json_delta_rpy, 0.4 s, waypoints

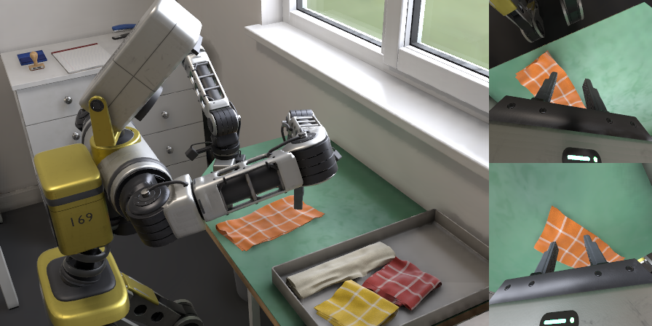R 455 -38 68, -2 2 -100, -55 -83 -1, 50. L 309 56 68, 1 -2 -100, 56 83 -1, 50. Base. Camera -151 -1078 875, 35 79 -50, 90 -43 -5

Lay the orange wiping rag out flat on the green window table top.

{"right": {"position": {"x": -25.7, "y": -23.9, "z": -4.1}, "rotation": {"roll": 0.8, "pitch": 1.7, "yaw": -20.1}, "grip": 0.49}, "left": {"position": {"x": 31.2, "y": 1.8, "z": -3.5}, "rotation": {"roll": -0.7, "pitch": -1.7, "yaw": -19.9}, "grip": 0.49}}
